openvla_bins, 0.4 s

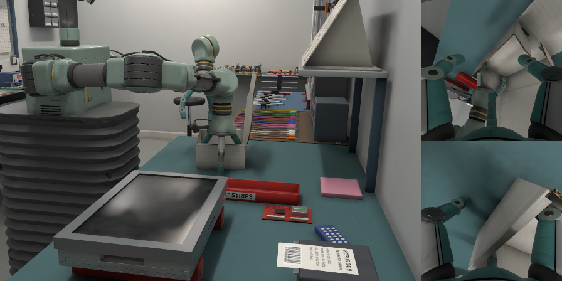R 31 70 1322, -1 98 18, 3 -18 98, 95, tips 0 -55 147, 48 29 146, -48 28 147. L -27 -81 1451, -4 98 -17, 41 17 89, 105, tips 0 60 147, 53 -30 147, -53 -31 146. Base. Camera 404, 1 -97 -24

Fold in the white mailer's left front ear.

128 128 128 128 128 128 190 128 128 128 128 128 128 128 128 127 116 122 214 133 227 121 191 128 129 128 128 128 128 128 128 128 128 128 128
